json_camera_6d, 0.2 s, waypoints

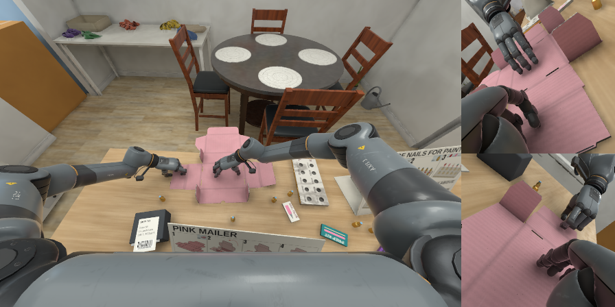R -17 104 790, -3 58 81, -100 1 -4, 96, tips 17 -10 122, 29 106 123, 6 107 125, -18 107 121. L -279 110 804, 9 56 82, -97 23 -4, 25, tips 17 -17 108, 26 -74 109, 6 -44 75, -13 -40 67. Base. Head 0 54. Camera 719, 0 -58 -81
{"right": {"position": [-0.017, 0.104, 0.790], "rotation": [0.030, 0.815, -0.579, -0.999, 0.009, -0.039], "gripper": 0.096, "thumb": [0.017, -0.010, 0.122], "index": [0.029, 0.106, 0.123], "middle": [0.006, 0.107, 0.125], "ring": [-0.018, 0.107, 0.121]}, "left": {"position": [-0.279, 0.110, 0.804], "rotation": [0.210, 0.795, -0.570, -0.973, 0.226, -0.043], "gripper": 0.025, "thumb": [0.017, -0.017, 0.108], "index": [0.026, -0.074, 0.109], "middle": [0.006, -0.044, 0.075], "ring": [-0.013, -0.040, 0.067]}, "base": [0.000, 0.000, 0.000], "head": [0.000, 0.950]}

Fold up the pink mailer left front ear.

{"right": {"position": [-0.016, 0.109, 0.797], "rotation": [0.028, 0.809, -0.587, -1.000, 0.021, -0.018], "gripper": 0.096, "thumb": [0.018, -0.008, 0.122], "index": [0.029, 0.106, 0.124], "middle": [0.006, 0.109, 0.125], "ring": [-0.018, 0.107, 0.121]}, "left": {"position": [-0.275, 0.106, 0.801], "rotation": [0.207, 0.793, -0.573, -0.973, 0.228, -0.037], "gripper": 0.024, "thumb": [0.018, -0.018, 0.107], "index": [0.026, -0.074, 0.109], "middle": [0.006, -0.044, 0.075], "ring": [-0.013, -0.040, 0.067]}, "base": [0.000, 0.000, 0.000], "head": [-0.001, 0.949]}
